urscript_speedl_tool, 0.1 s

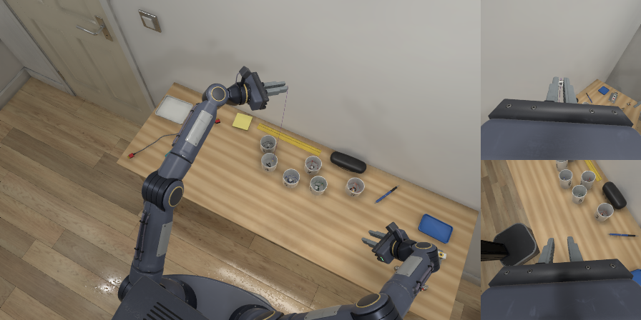R 389 1261 292, -42 79 45, 73 0 68, 26. L 96 967 702, 92 25 32, 33 0 -95, 9. Camera 1502, -3 91 42, 100 4 0

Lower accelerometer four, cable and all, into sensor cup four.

speedl(in_tool([-0.001, 0.000, 0.000, 0.00, 0.00, 0.00]), a=5) # right
rq_move(195) # right
speedl(in_tool([-0.070, 0.053, -0.124, 0.00, 0.00, 0.00]), a=5) # left
rq_move(241) # left
